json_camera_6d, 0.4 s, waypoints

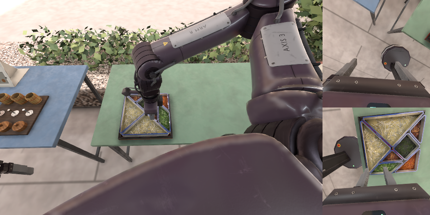R -41 24 570, -1 53 85, -3 -85 52, 40. L -473 222 383, 0 53 85, 91 -36 22, 110. Base. Head -25 58. Camera 677, 0 -53 -85
{"right": {"position": [-0.041, 0.024, 0.570], "rotation": [-0.999, 0.023, -0.025, -0.032, -0.851, 0.525], "gripper": 0.040}, "left": {"position": [-0.473, 0.222, 0.383], "rotation": [-0.422, -0.768, 0.482, 0.907, -0.358, 0.223], "gripper": 0.110}, "base": [0.000, 0.000, 0.000], "head": [-0.436, 1.011]}

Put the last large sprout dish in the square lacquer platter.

{"right": {"position": [-0.040, 0.021, 0.570], "rotation": [-0.999, 0.026, -0.020, -0.033, -0.849, 0.527], "gripper": 0.094}, "left": {"position": [-0.473, 0.222, 0.384], "rotation": [-0.422, -0.767, 0.484, 0.907, -0.358, 0.223], "gripper": 0.110}, "base": [0.000, 0.000, 0.000], "head": [-0.434, 1.011]}
